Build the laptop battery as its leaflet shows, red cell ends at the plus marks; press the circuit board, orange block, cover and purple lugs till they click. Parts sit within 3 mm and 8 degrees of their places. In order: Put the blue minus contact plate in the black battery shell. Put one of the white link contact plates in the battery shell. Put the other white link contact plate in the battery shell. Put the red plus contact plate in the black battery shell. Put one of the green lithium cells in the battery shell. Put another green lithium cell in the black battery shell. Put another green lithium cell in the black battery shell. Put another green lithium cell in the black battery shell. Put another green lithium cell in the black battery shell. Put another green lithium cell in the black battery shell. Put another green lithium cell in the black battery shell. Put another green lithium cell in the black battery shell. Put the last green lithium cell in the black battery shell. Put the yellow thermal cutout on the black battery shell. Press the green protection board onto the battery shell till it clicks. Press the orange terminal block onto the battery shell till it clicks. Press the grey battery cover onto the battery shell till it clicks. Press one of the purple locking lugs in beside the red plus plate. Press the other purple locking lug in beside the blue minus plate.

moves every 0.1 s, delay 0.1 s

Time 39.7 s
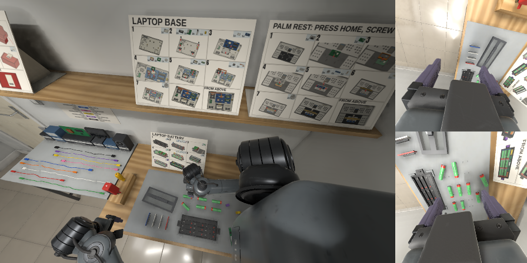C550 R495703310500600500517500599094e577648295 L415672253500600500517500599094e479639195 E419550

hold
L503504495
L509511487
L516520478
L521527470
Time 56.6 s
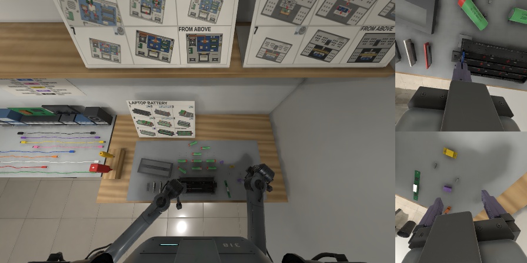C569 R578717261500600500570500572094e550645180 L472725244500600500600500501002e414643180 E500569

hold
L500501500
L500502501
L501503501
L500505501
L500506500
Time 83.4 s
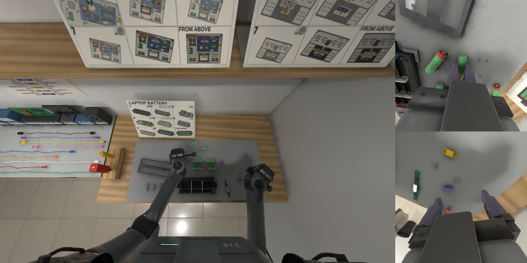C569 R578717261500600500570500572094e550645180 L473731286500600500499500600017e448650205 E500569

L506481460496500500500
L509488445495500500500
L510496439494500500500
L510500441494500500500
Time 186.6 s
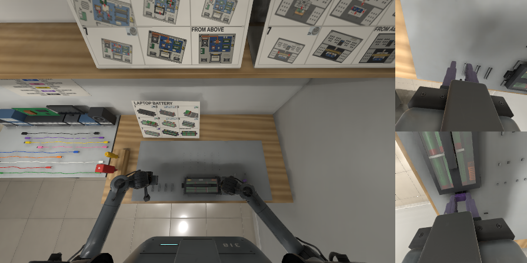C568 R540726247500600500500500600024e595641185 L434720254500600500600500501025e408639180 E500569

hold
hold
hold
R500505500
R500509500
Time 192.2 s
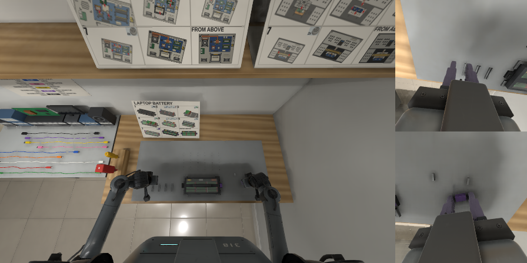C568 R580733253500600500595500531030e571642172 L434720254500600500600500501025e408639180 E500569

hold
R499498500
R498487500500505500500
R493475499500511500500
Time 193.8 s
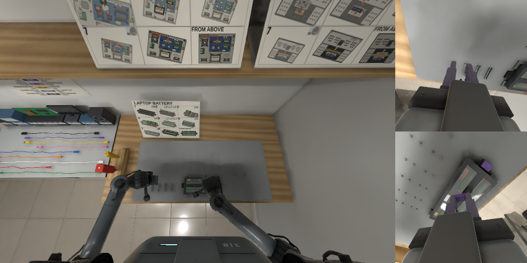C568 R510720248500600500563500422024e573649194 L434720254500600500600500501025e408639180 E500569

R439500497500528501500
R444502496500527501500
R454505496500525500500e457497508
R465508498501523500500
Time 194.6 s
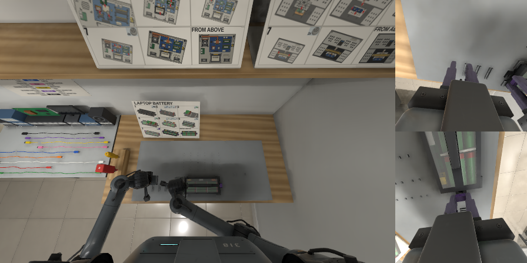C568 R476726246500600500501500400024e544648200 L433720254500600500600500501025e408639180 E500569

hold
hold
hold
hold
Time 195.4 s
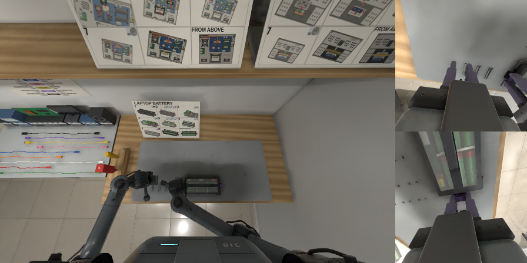C568 R476729246500600500500500400024e544648200 L433720254500600500600500501025e408639180 E500569

R500505501
R500505500
R500505500
R500505500e502500500
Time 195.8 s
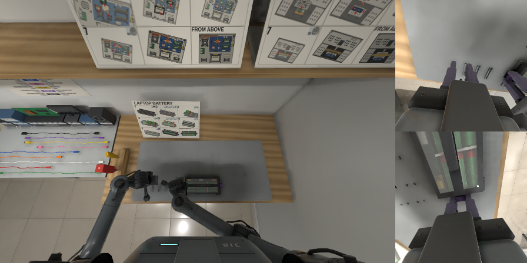C568 R476730246500600499500499400024e543648199 L434720254500600500600500501025e408639180 E500569

R500505500e504501501
R500507500e503501500
hold
R500505500
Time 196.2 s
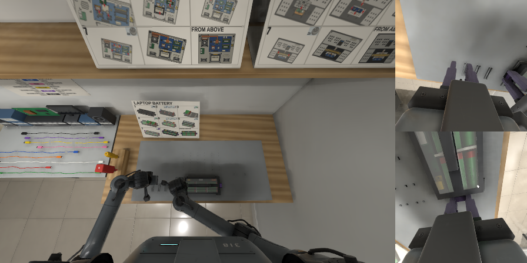C568 R476731246500600500500500400024e545648200 L434720254500600500600500501025e408639180 E500569

R500502500
R500500500
R499499500
hold
hold
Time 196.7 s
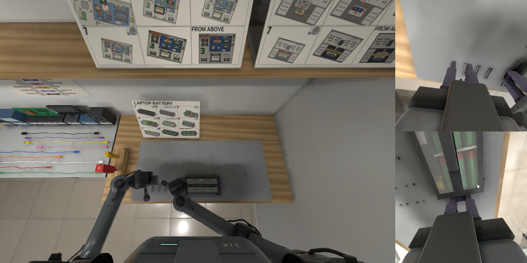C568 R476731246500600500500500400024e545648200 L434720254500600500600500501025e408639180 E500569

R499499500500500500540
hold
hold
hold
R501500500
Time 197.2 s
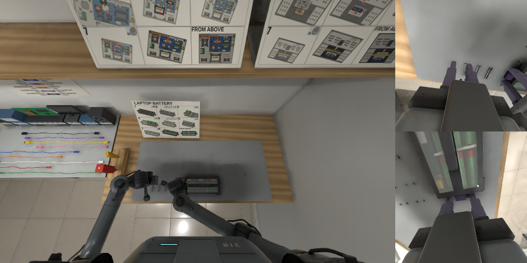C568 R476730246500600500500500400049e545648200 L433720254500600500600500501025e408639180 E500569

hold
hold
hold
R501494500
R503483501
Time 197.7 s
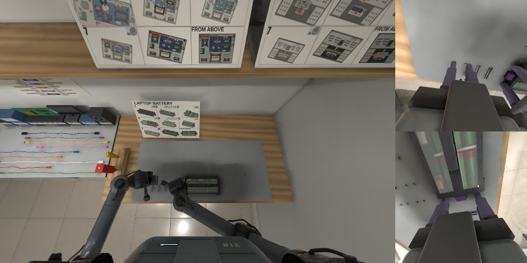C568 R476730246500600500500500400064e545648200 L434720254500600500600500501025e408639180 E500569

R514475503
R531473505
R546479506500500500500
R554489508
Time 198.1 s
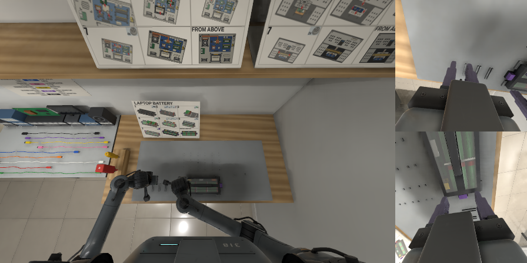C568 R485719248500600500500500400064e560650202 L433720254500600500600500501025e408639180 E500569

R557496509
R558499509
R559500509
R558499509
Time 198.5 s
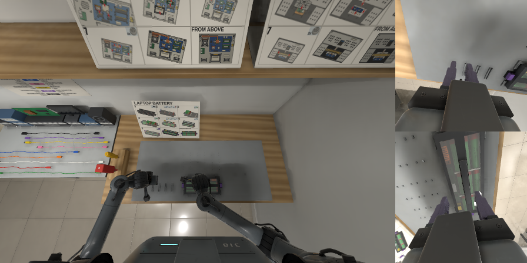C568 R507717251500600500500500400064e572649195 L434720254500600500600500501025e408639180 E500569

R558499509
R557499510
R555499509
R552499508
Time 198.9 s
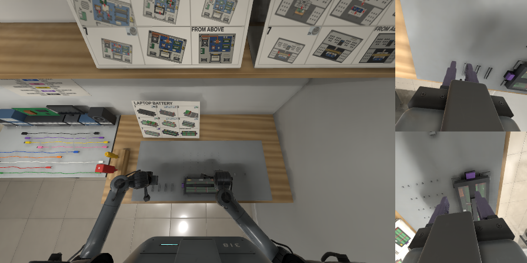C568 R533717255500600500500500400064e575645180 L434720254500600500600500501025e408639180 E500569

R545499507
R536500506
R526500505
R517500503
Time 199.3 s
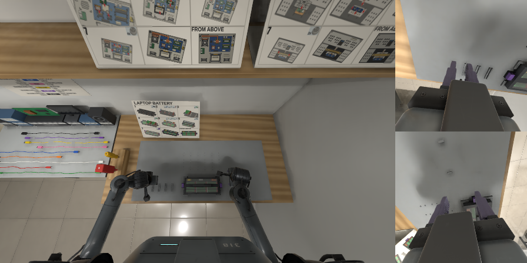C568 R553716258500600500500500400064e566643172 L434720254500600500600500501025e408639180 E500569

R510500502
hold
R500500500
hold
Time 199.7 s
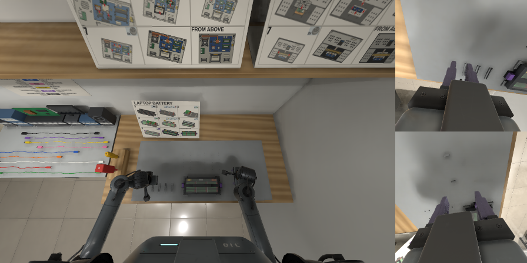C568 R558716259500600500500500400064e564643172 L434720254500600500600500501025e408639180 E500569

hold
hold
hold
hold
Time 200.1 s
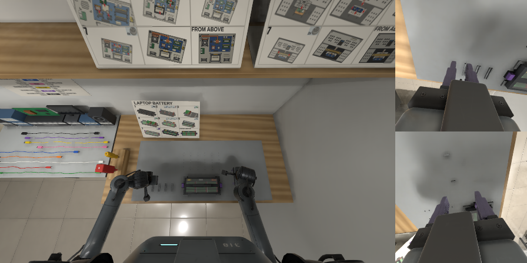C568 R558716259500600500500500400064e564643172 L434720254500600500600500501025e408639180 E500569

hold
hold
hold
hold
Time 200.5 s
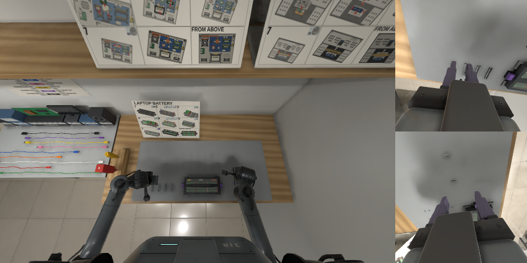C568 R558716259500600500500500400064e564643172 L434720254500600500600500501025e408639180 E500569

done
